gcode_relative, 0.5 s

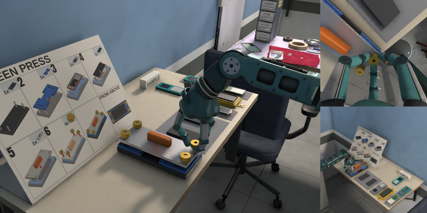R 486 126 905, -1 0 -100, -87 -49 0, 22, tips 0 -19 152, 18 10 152, -15 9 152. Base. Camera 80 675 1392, 61 -62 -49, -70 -71 3

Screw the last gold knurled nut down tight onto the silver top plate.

G91 G1 X-0.9 Y-0.7 Z-0.2 A-0.1 B0.3 C25.0 S26.5
M100 (thumb) 1.0 -11.2 3.8
M100 (index) 12.4 5.8 4.4
M100 (middle) -11.9 9.0 5.4
